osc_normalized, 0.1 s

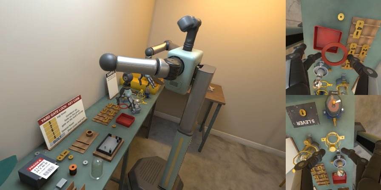R 400 -180 182, -1 0 -100, -99 -11 1, 42, tips 0 -31 145, 23 103 129, 0 29 146, -23 103 129. L 366 199 142, 0 0 -100, 97 25 0, 69, tips 0 47 145, 23 -78 145, 0 -39 147, -23 -79 145. Base. Camera -190 1159 824, 35 -82 -46, -87 -47 16

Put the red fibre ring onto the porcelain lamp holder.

[0.000, -0.003, -0.001, 0.000, 0.000, 0.000, 0.33, 0.000, 0.000, 0.000, 0.000, 0.000, 0.000, 0.000, 0.000, 0.000, 0.000, 0.000, 0.000, -0.010, -0.147, 0.018, 0.000, 0.000, 0.000, 0.15, 0.000, 0.000, 0.000, 0.000, 0.000, 0.000, 0.000, 0.000, 0.000, 0.000, 0.000, 0.000, 0.000, 0.000, 0.000]
